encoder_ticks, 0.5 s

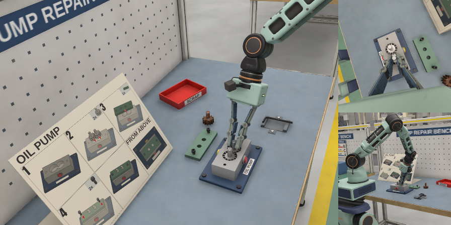R joints 66 47 51 116 -16 39 -93, 442 -66 78, 6 43 -90, 99 -12 1, 13. Torso joints 359. Base. Camera 194 620 702, 47 -68 -57, -86 -50 -11
2800,2585,2633,3363,1863,2493,990,13,359,0,0,2048

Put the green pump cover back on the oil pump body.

2799,2587,2631,3363,1861,2491,990,28,359,0,0,2048
